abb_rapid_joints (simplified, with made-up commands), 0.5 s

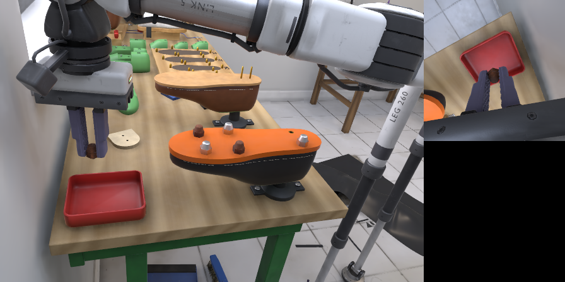R joints -2 102 94 40 79 97 -95, 895 -216 125, 0 1 -100, 83 -55 0, 15. Torso joints 590. Camera 998 189 395, -52 -67 -53, -82 56 10
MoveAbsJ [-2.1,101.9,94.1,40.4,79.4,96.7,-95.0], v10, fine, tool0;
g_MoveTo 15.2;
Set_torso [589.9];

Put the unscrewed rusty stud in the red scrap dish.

MoveAbsJ [-1.8,99.3,95.1,39.8,80.4,93.7,-99.2], v80, fine, tool0;
g_MoveTo 7.1;
